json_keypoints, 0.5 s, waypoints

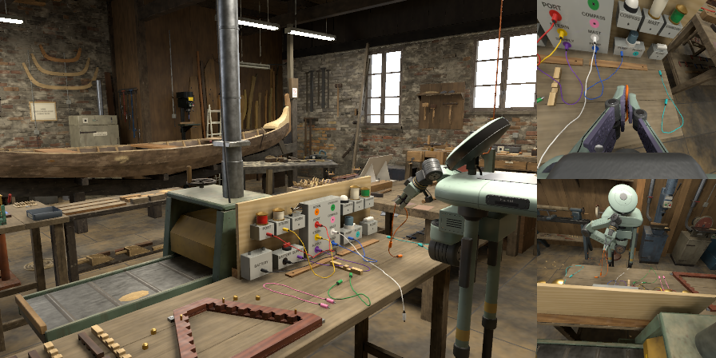R 484 -111 292, 66 -28 -70, -11 -95 28, 2. Base. Camera -389 1554 698, 71 -69 -16, -70 -72 -2
{"arm": {"points": [404.7, -77.2, 375.8, 484.9, -100.2, 288.9, 482.3, -121.5, 295.1]}, "base": [0.0, 0.0, 0.000]}

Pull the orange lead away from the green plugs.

{"arm": {"points": [404.6, -77.1, 375.8, 484.8, -101.2, 289.2, 482.5, -120.3, 294.8]}, "base": [0.1, -0.1, 0.000]}
